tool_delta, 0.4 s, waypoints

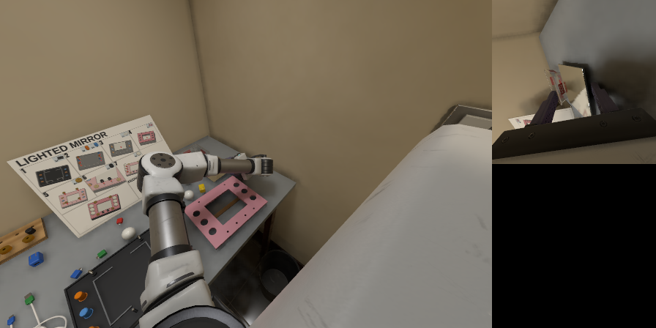R -78 532 606, -66 49 57, 38 87 -32, 63. Base. Head -38 40. Camera 574, 0 65 76, 100 0 0

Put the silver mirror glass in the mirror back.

R499494509500500500501
